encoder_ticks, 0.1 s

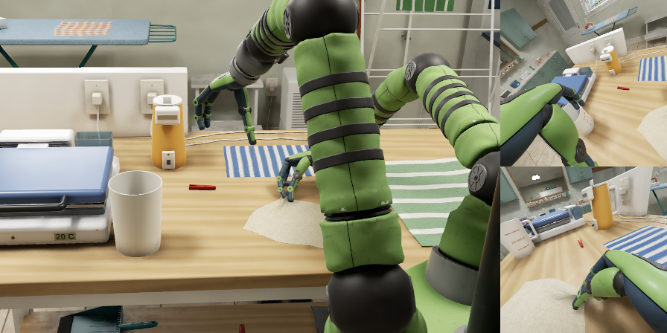R joints 37 60 -1 68 51 56 -68, 676 -429 12, -14 70 -70, 98 18 -2, 0, tips 18 30 147, 15 50 142, 7 34 75. L joints -52 41 -17 90 -43 40 65, 626 -115 315, 0 0 -100, -100 0 0, 118, tips 15 27 141, 23 -110 144, 6 -110 144. Torso joints 587. Camera -303 963 923, 56 -70 -44, -77 -64 3
2466,2734,2033,2817,2630,2683,1269,0,18,30,147,15,50,142,7,34,75,1459,2512,1852,3069,1562,2500,2783,118,15,27,141,23,-110,144,6,-110,144,587

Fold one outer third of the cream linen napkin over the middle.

2451,2736,2014,2810,2614,2685,1303,0,15,37,147,16,46,141,7,34,72,1459,2512,1853,3068,1562,2500,2782,118,15,27,141,23,-110,144,6,-110,144,587
